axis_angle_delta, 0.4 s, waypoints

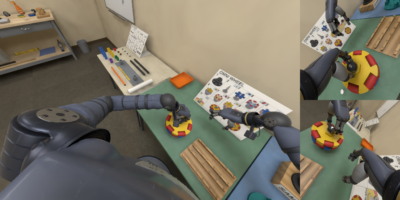R 500 -200 979, 0 0 -100, 45 89 0, 62, tips 15 8 124, 24 85 125, 6 85 125, -10 40 66, -21 39 60. L 429 -5 953, -1 0 -100, -58 82 1, 30, tips 15 -25 124, 24 -71 125, 6 -70 125, -10 -40 59, -21 -40 53. Base. Camera 115 35 1520, 51 28 -81, 47 -88 0

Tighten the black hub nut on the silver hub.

right position: 0.0 -0.1 0.0; gripper: 6.2; thumb: 0.0 0.0 0.0; index: 0.0 0.0 0.0; middle: 0.0 0.1 0.0; little: 0.1 0.0 -0.1
left position: -0.1 -0.1 0.1; rotation: -0.02 0.00 -1.00 47.3; gripper: 1.5; thumb: 0.1 -1.0 -0.2; index: -0.1 0.5 -0.1; middle: 0.0 0.4 -0.1; ring: 0.0 -0.1 -0.3; little: 0.0 -0.1 -0.2
base: 0.0 0.0 0.0
